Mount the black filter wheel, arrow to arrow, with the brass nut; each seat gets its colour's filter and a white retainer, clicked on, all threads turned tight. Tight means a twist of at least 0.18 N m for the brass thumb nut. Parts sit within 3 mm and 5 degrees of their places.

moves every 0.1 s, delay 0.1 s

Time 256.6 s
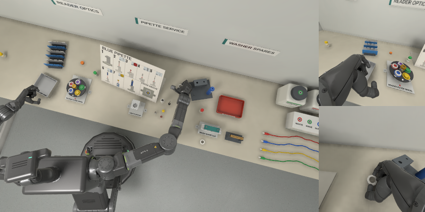C580 R538840348470591527565499576016t517524606i517567607m507543571r490540564l479539557e512770247 L315804324563576516527498404029t516483607i516423608m506457574r490460566l479461560e244763228

R499494500m500500497
R500484500m500500497r500500497
R500468500m500500497r500500497l500500498
R500452500500501500500
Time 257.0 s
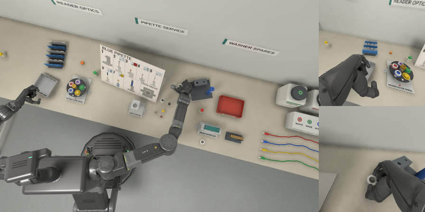C580 R538837348470591527565499576016t517525607i517567608m507543568r490540560l479540554e513769247 L315804324563576516527498404029t516483607i516423608m506457574r490460566l479461560e244763228

R499442499500502500500m500500497r500501497l500500498
R499437499500502500500e505479487
R496437498500502500500 L499500500
R492437498500502500500m500501498r500501499l500501499
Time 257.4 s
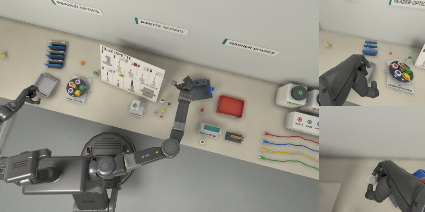C580 R538812348471591528567499574016t517525607i517567608m507543564r490541557l479540552e515760241 L315803324563576516527499404029t516483607i516423608m506457574r490460566l479461560e244762228

R484441494500502500500
R475445491500502500500
R465453486500503500500m500501499r499501499l500501499
R454463483500503500500
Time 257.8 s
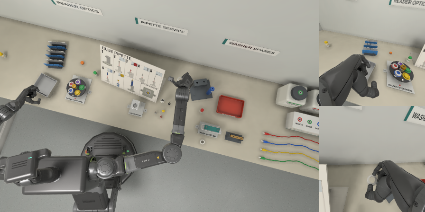C580 R530791345472591529570499572016t517525607i517567608m507544563r490542557l478541551e517756235 L315804324563576516527498404029t516483607i516423608m506457574r490460566l479461560e244762228

R447475480500503500500
R443486478500502501500
R442494478499502501500
R441498478499502501500
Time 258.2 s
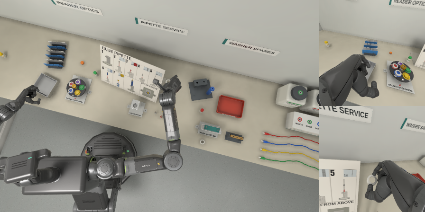C580 R512784338473591531572498569017t517525607i517567608m507545562r490542556l478542551e518755229 L315804324563576516527498404029t516483607i516423608m506457574r490460566l479461560e244762228

R440500478499503501500
R441501478500503501500
R440501478499503500500
R440501479499502500500
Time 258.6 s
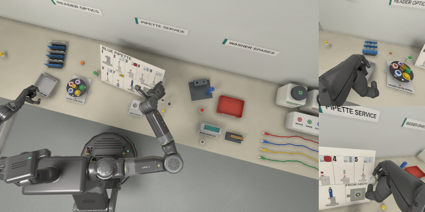C580 R490783328474591532576498566017t517525607i517567608m507545562r490542556l478542551e518755227 L315804324563576516527498404029t516483607i516423608m506457574r490460566l479461560e244762228

R439500481499502501500
R439501483499503501500e495497534
R438501486499503501500e490496546
R438500490499503500500e485492555
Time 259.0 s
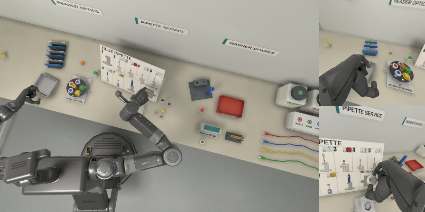C580 R463783320475591533579499562017t517525607i517567608m507545562r490542556l478542551e516754240 L315803324563576516527499404029t516483607i516423608m506457574r490460566l479461560e244762228

R437501494499503500500
R437499498500503500500
R437501502500503500500
R438500506500503501500e452482565
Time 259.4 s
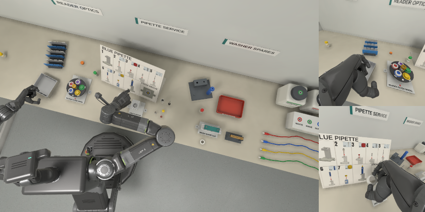C580 R442784318477591534581499559017t517525607i517567608m507545562r490542556l478542551e508753259 L314804324563576516527499404029t516483607i516423608m506457574r490460566l479461560e244762228

R438500509499503501500e446470558
R439499511499503500500e444459548
R439499513499503500500e438458540 Le500498500
R440498514500503500500e435456531
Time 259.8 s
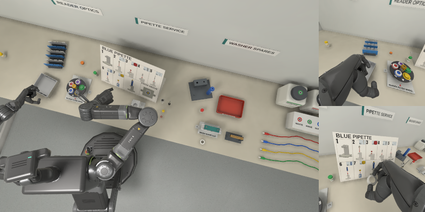C580 R418784322478592534583499555017t517525607i517567608m507545562r490542556l478542551e488743282 L314804324563576516527498404029t516483607i516423608m506457574r490460566l479461560e244763229

R441499513500503500500e433461524
R441498513501503500500e435474520
R441500513500503501500e437490518
R440505514500502501500e438504517
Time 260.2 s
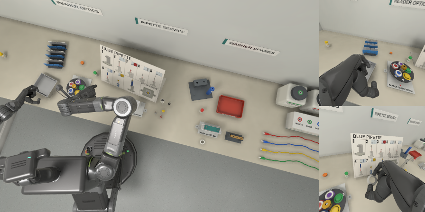C580 R395784327481592535586498551017t517525607i517567608m507545562r490542556l478542551e462728292 L314804324563576516527498404029t516483607i516423608m506457574r490460566l479461560e244762229

R442510514500502501500e439508513
R446519512500502500500
R453530510501502500500
R462542508501502501500e458541509
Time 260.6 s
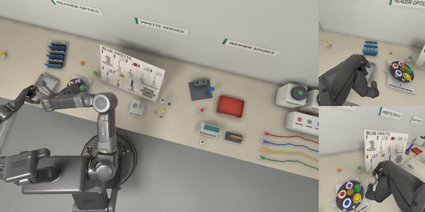C580 R372789332482592535588499548017t517525607i517567608m507545562r490542556l478542551e438731297 L314804324563576516527498404029t516483607i516423608m506457574r490460566l479461560e244762229

R474550506501502501500e472558509
R486554503500502501500e485569507
R495550501e493565503
R499543499e497557499
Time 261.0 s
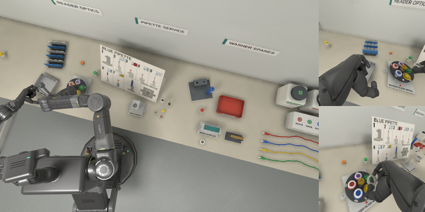C580 R362808334482592536589499546017t517525607i517567608m507545562r490542556l478542551e425750300 L314804324563576516527498404029t516483607i516423608m506457574r490460566l479461560e244762229

R501533499501501500500e499543497
R501523499e499529496
R501514499e499518497
hold
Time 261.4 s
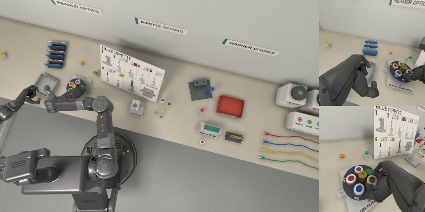C580 R362821334483591537589499545017t517525607i517567608m507545562r490542556l478542551e424768299 L314804324563576516527498404029t516483607i516423608m506457574r490460566l479461560e244762229

hold
hold
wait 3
R502499498
hold
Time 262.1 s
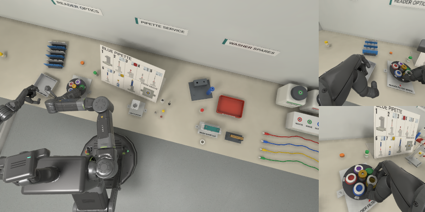C580 R362822334483591537589499545017t517525607i517567608m507545562r490542556l478542551e425770299 L314804324563576516527498404029t516483607i516423608m506457574r490460566l479461560e244762229

R502500499
hold
hold
hold
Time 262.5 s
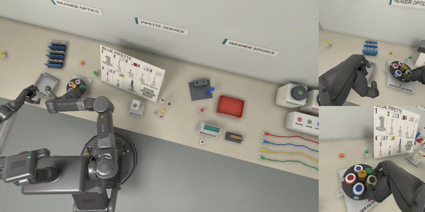C580 R362822334483591537589499545017t517525607i517567608m507545562r490542556l478542551e425770299 L314804324563576516527498404029t516483607i516423608m506457574r490460566l479461560e244762229

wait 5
R501502498
R502506498e500509498
R502509498e501515497
R502508500e500514497
R501507500
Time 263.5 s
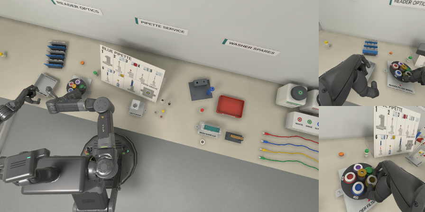C580 R363824334483591537589499545017t517525607i517567608m507545562r490542556l478542551e425773298 L314804324563576516527498404029t516483607i516423608m506457574r490460566l479461560e244762229

R501504499
hold
R501500499
hold
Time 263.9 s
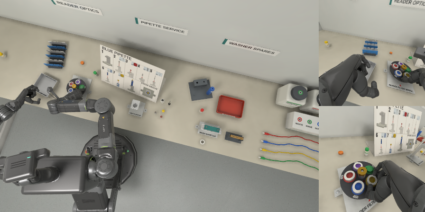C580 R363827334483591537589499545017t517525607i517567608m507545562r490542556l478542551e425776298 L314804324563576516527498404029t516483607i516423608m506457574r490460566l479461560e244762229

hold
hold
R501498499500501500500t500503499i501496499
R501498499500502500500t499500500i500499500
R500497499t500499500i500501500
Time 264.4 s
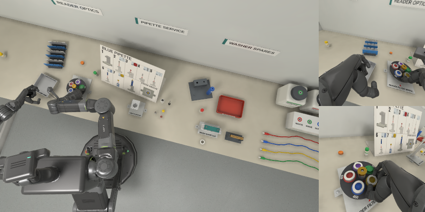C580 R363827334483591537590499545017t517525607i517567608m507545562r490542556l478542551e425776298 L314804324563576516527498404029t516483607i516423608m506457574r490460566l479461560e244762229

R501496499t500498500i500502500
R501490499t500497500i500502500
R501487499t500497500i500503500
R500489499t499497500
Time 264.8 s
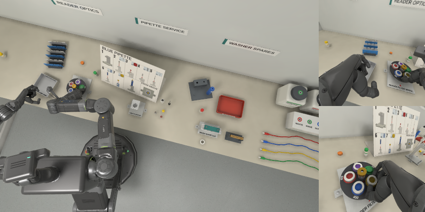C580 R363825334484591537590499543020t517523607i517570608m507545562r490542556l478542551e425775298 L314804324563576516527498404029t516483607i516423608m506457574r490460566l479461560e244762229

R501495499t500499499i499503499m500499505r500500503l500499504
Rm500498507r500499504l500499503
Rm500499508r500498507l501498506
Rm500500506l500500503
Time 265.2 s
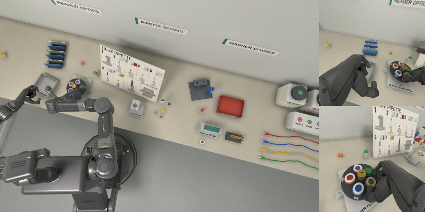C580 R363823334484591537590499543023t516520606i517573607m507544566r490542559l478541553e425774298 L314804324564576516527498404029t516483607i516423608m506457574r490460566l479461560e244762229

Rt501506500i501494500m500500506r500499506l501499505
R501500499t501511500i501490500
Rt500508498i501493498m500500501r500500501l501499502
R501501499t499498500i500499500m499500500r500500501l500500501
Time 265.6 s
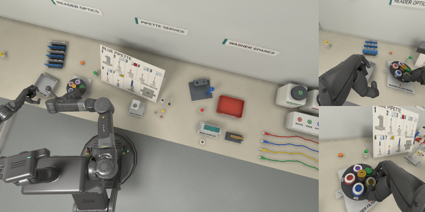C580 R363823334484591537590499543016t517525606i517568607m507543574r490540565l479539559e425774298 L314804324563576516527498404029t516483607i516423608m506457574r490460566l479461560e244762229

Rt500498501i500498501
R500501499t500499501m500500501
Rt500503500
R501500499t500505500i500498500
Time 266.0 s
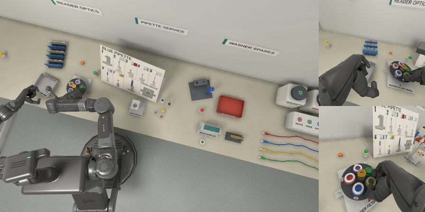C580 R363823334484591537590499543013t517526607i517565608m506543574r490540566l478539559e425775298 L314804324563576516527498404029t516483607i516423608m506457574r490460566l479461560e244762229

R501502499t501510496i502490495m500500499r500501498l501500499
R501507499t500501500i500499500m500501500r500501500l501500500
R501510499t501503498i501496498m500500499r500500499
R501511500t500497501i499505502m500500501r500500501
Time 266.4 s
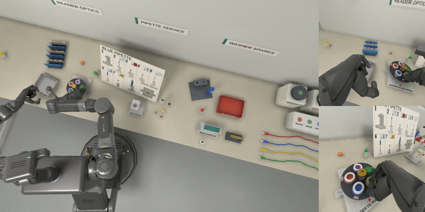C580 R363825334483591537590499543002t518534604i519559606m506544574r490541566l479539559e425776298 L314804324563576516527498404029t516483607i516423608m506457574r490460566l479461560e244762229

R501513500t499496502
R501513500t499496504i499506504
R502514500t498495505i498507505
R502514500t498494505
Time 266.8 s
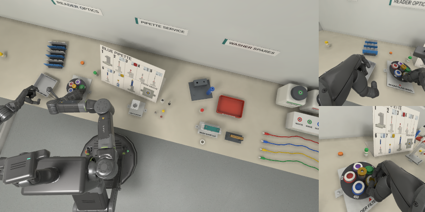C580 R362826334483591538590499543002t519534602i519559604m506543575r490540566l479539559e424776297 L314804323563576516527499404029t516483607i516423608m506457574r490460566l479461560e244762229

Rt498493506i498508506
R502515500t497492506i497509506
Rt498494506i498507506
Rt499497503i499501503m500500499r500500499
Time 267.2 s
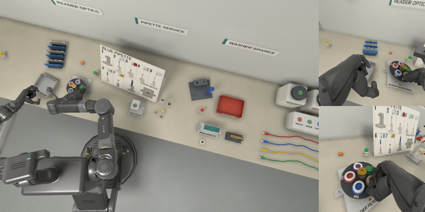C580 R362826334483591538590499543002t519535603i519559605m506543575r490540566l479539559e424776297 L314804323563576516527499404029t516483607i516423608m506457574r490460566l479461560e244762229

Rt499501502i500498501m500500497r500500497l500500497
R502514501t499503501i500496500m500500498r500500498l500500498
R502507501497500500500t498498503i499502502
R502499502497501500500t497489504i498511503m500500501r500500501l500500501
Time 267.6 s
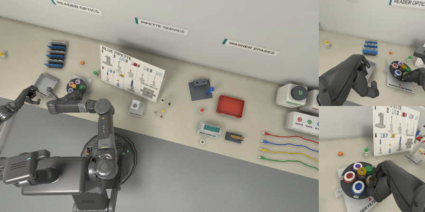C580 R363826334483591538590499543000t519536603i519558604m506543572r490540564l479539557e425777297 L314804323563576516527499404029t516483607i516423608m506457574r490460566l479461560e244762229

R503494502t497484505i497518504m500500502r500500502l500500502
R502489501t497483504i497519503
R501485499500500500500t497484502i499510501
R500480499t498493500
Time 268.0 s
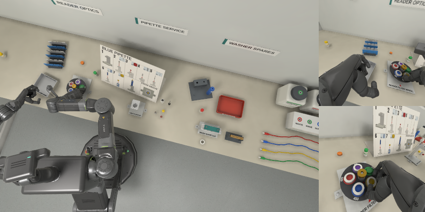C580 R363824335484592536590500543022t517522607i516574608m506543574r490540566l478539559e425776298 L314804324563576516527498404029t516483607i516423608m506457574r490460566l479461560e244762229

R501473499t500498499
R503464499500501500500t501502499e500473505
R510455498500502500500e506455507
R520450496501503500500e515444507
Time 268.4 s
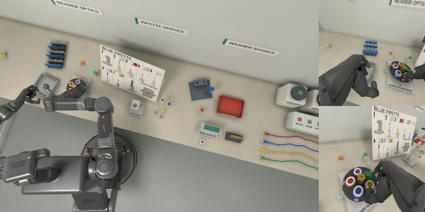C580 R363815334484592536591500542029t516516607i516577608m506543574r490540566l478539559e425770299 L314804324563576516527498404029t516483607i516423608m506457574r490460566l479461560e244762229

R536457494501504500500e529450504
R548468492500505500500e541461501
R557480491500505500500e548470497
R560489490500505500500e550471493
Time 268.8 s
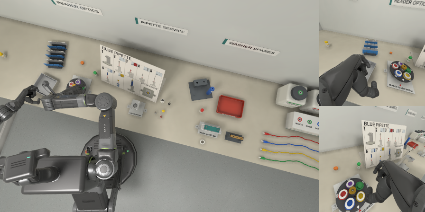C580 R375798333485592538592499538028t516517607i516577608m506543574r490540566l478539559e435751301 L314804324564575516527498404029t516483607i516423608m506457574r490460566l479461560e244763229

R561494490501505500500e550463487
R561498490500506500500e550467484
R561498490500506500500e551480482
R561501489500506500500e551497482
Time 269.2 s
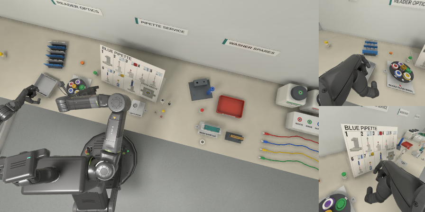C580 R398795330487591540595499532028t516517607i516577608m506543574r490540566l478539559e455738297 L314803324564575516527499404029t516483607i516423608m506457574r490460566l479461560e244762229

R561499490501506500500e551501478
R561501490501507500500e550503475
R560498491501507500500e550500470
R561500490501507500500
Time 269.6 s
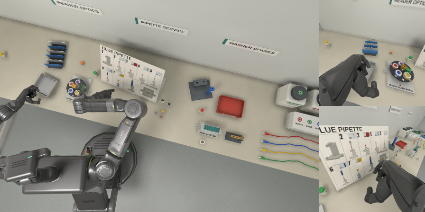C580 R424795326491590542597500523028t516517607i516577608m506543574r490540566l478539559e481738286 L314804324563576516527498404029t516483607i516423608m506457574r490460566l479461560e244762229

R560499490501507500500
R560499490501507500500
R560500490501507500500e541507456
R559500488501507500500
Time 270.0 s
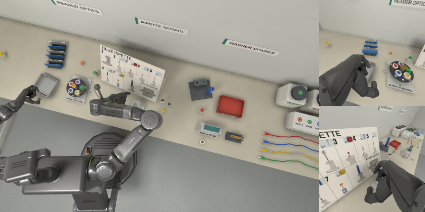C580 R445795323494590543599500515028t516517607i516577608m506543574r490540566l478539559e495740275 L314804324564575516527498404029t516483607i516423608m506457574r490460566l479461560e244762228

R559499486501507499500
R558500483501507499500
R557500481501507500500
R557500478501508500500
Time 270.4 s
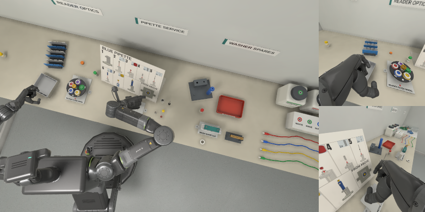C580 R471796318498589545600499505028t516517607i516577608m506543574r490540566l478539559e512747250 L314804324564576516527498404029t516483607i516423608m506457574r490460566l479461560e244762228

R556499476501508500500
R554499473501507499500
R552499470501507499500
R550500468501507499500
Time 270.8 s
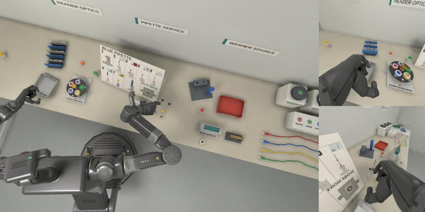C580 R493795308503589546600500495028t516517607i516577608m506543574r490540566l478539559e518756227 L315804324563576516527498404029t516483607i516423608m506457574r490460566l479461560e244762228

R550500466501508500500e498527440
R549500466501507500500e494529442
R549500465501507500500
R548500465501507499500
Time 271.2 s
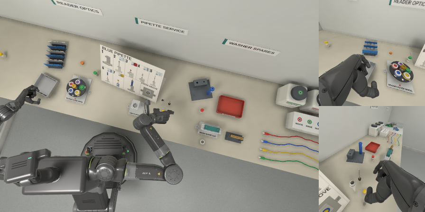C580 R512796295507588547599500486028t516517607i516577608m506543574r490540566l478539559e517766204 L315804324563576516527499404029t516483607i516423608m506457574r490460566l479461560e244762229

R548499465501507499500
R548499466501507499500e483519461
R549499466501507499500
R549500466501507499500
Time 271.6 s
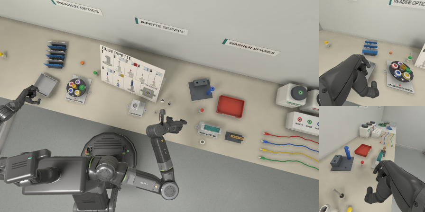C580 R529795284511588547598500478028t516517607i516577608m506543574r490540566l478539559e512771191 L315804324563576516527499404029t516483607i516423608m506457574r490460566l479461560e244762228

R548500465501507499500
R548500465501506500500
R548502466501506500500e487507481
R548507467501506499500e488509485
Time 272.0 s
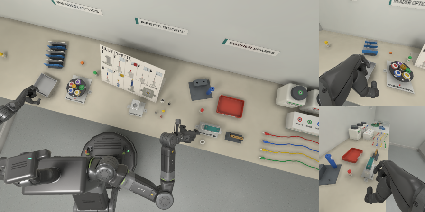C580 R549796270515587547595500470028t516517607i516577608m506543574r490540566l478539559e506775180 L315804323563576516527499404029t516483607i516423608m506457574r490460566l479461560e244762229

R545516469501506499500e489510488
R541521471500505499500
R526517481
R510507492500502499500
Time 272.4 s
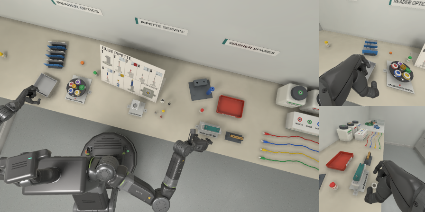C580 R567801258519586547593500463028t516517607i516577608m506543574r490540566l478539559e502778175 L315803324563576516527499404029t516483607i516423608m506457574r490460566l479461560e244762229

R500500500
hold
R499499502
hold
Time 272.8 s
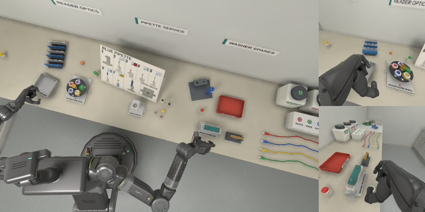C580 R570803255520586547592499461028t516517607i516577608m506543574r490540566l478539559e501779174 L315804324563576516527499404029t516483607i516423608m506457574r490460566l479461560e244762229

hold
R499499503
R498499504
hold
hold
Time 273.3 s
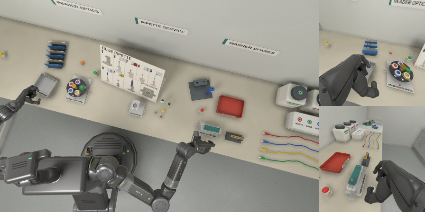C580 R570803256520586547592499461028t516517607i516577608m506543574r490540566l478539559e501779174 L315804323563576516527499404029t516483607i516423608m506457574r490460566l479461560e244762229

hold
R508519494500501500500
R516539489500503500500
R516553488500504500500e493516499
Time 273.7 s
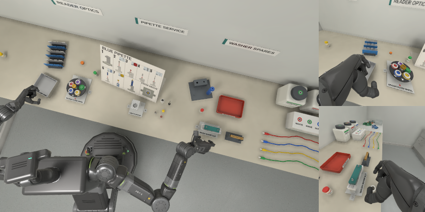C580 R570805256520586547592499461028t516517607i516577608m506543574r490540566l478539559e501779174 L315804324563576516527499404029t516483607i516423608m506457574r490460566l479461560e244762229

R509551494501504500500
R503544499501503500500
R500536500500503499500
R499526501
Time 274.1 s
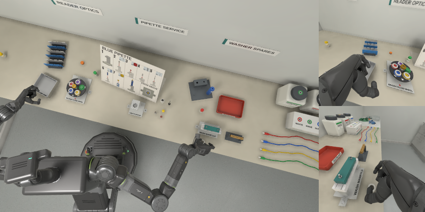C580 R575825252522586547590500456028t516517607i516577608m506543574r490540566l478539559e499785174 L315804323563576516527499404029t516483607i516423608m506457574r490460566l479461560e244762229

R499518500
R499509501
hold
hold
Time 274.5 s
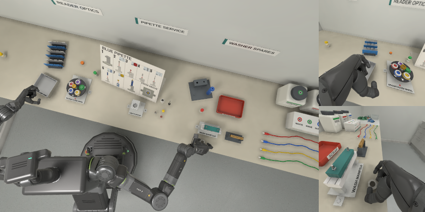C580 R575833252524586546589499455028t516517607i516577608m506543574r490540566l478539559e498787175 L315804324563576516527499404029t516483607i516423608m506457574r490460566l479461560e244762229

hold
hold
hold
R500499500
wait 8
R499505500501500500500t500502500i500498500
R498511500501500499500t501505500i501495500
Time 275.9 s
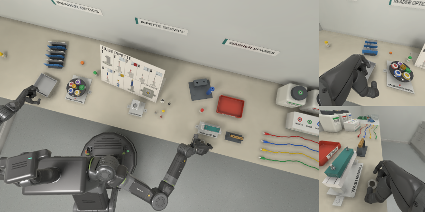C580 R575833252524586546589499455028t516517607i516577608m506543574r490540566l478539559e498787175 L315804324563576516527499404029t516483607i516423608m506457574r490460566l479461560e244762229

R498515499
R499513500t501504500i501495500
R500510501i500495500
R500506501i500495500
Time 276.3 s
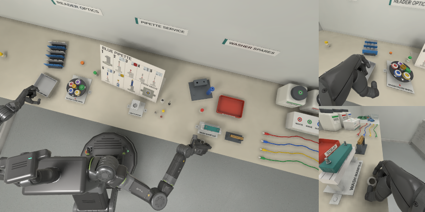C580 R575838252525585547589499455021t517522607i517572608m506543574r490540566l478539559e497790175 L315804323563576516527499404029t516483607i516423608m506457574r490460566l479461560e244762229

Rt500501500i500495500
Rt500503500i500495500
Rt499501499i500499499
Rt500503499i501497498m500500498r500500498l501500499
